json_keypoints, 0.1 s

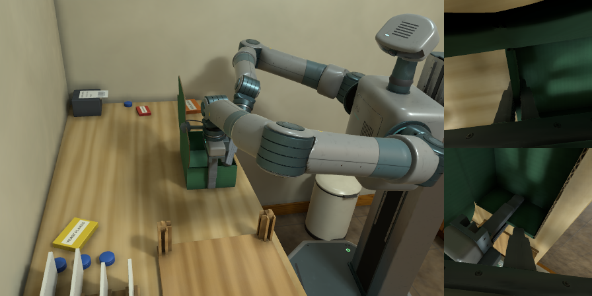R 546 43 95, 25 70 -67, -89 -10 -44, 0. L 594 53 20, 0 0 -100, 13 -99 0, 9. Base. Camera 662 1002 711, -8 -86 -51, -100 6 7
{"right": {"points": [515.9, -40.9, 175.2, 555.3, 44.1, 99.5, 537.5, 42.1, 90.6]}, "left": {"points": [594.2, 53.0, 140.2, 596.3, 38.6, 20.2, 592.5, 67.7, 20.2]}, "base": [0.0, 0.0, 0.000]}

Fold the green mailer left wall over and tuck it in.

{"right": {"points": [518.6, -39.4, 176.1, 556.6, 43.0, 96.9, 538.6, 40.8, 88.4]}, "left": {"points": [594.8, 52.5, 139.5, 596.7, 39.0, 19.5, 593.2, 66.5, 19.6]}, "base": [0.0, 0.1, 0.000]}
